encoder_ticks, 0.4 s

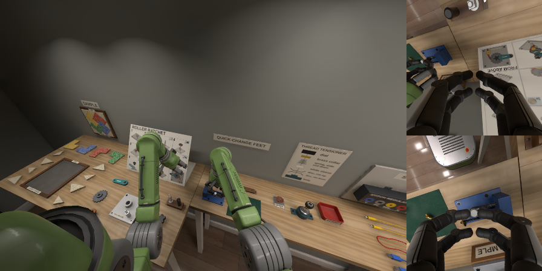R joints -33 17 63 21 46 -128 4, 523 91 58, -1 0 -100, 26 96 0, 10, tips 18 -13 132, 18 13 132, -18 10 131, -18 -10 131. L joints 24 -10 64 80 90 -157 -48, 521 294 163, 38 -22 -90, 29 95 -11, 4, tips 18 10 147, 18 -10 146, -18 -10 146, -18 10 146. Torso joints 750. Base. Camera 117 30 713, 77 26 -59, 32 -95 0
1671,2245,2770,2286,2566,596,2091,10,18,-13,132,18,13,132,-18,10,131,-18,-10,131,2316,1940,2779,2954,3077,267,1499,4,18,10,147,18,-10,146,-18,-10,146,-18,10,146,750,0,0,2048

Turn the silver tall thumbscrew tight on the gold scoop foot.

1670,2243,2773,2286,2566,595,2093,0,18,-7,127,18,4,126,-18,0,126,-18,0,125,2316,1940,2779,2953,3078,267,1499,4,18,10,147,18,-10,147,-18,-9,146,-18,10,146,750,0,0,2048
